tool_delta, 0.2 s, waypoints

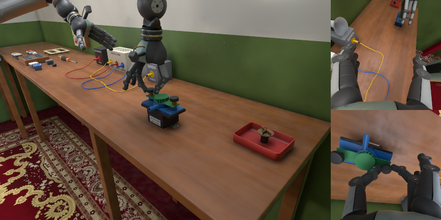R -56 237 636, -9 99 4, -90 -10 42, 19, tips 0 -18 144, 23 78 145, 0 19 147, -23 79 145. L -284 145 924, 63 59 -50, -56 -9 -82, 126, tips 0 76 145, 23 -74 147, 0 -74 147, -23 -74 147. Base. Camera 335, -2 44 90, 100 5 0

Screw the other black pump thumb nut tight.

R498499498500500501501t500499500i500501500m500501500r500500500 L500500500500500500500 B500500500
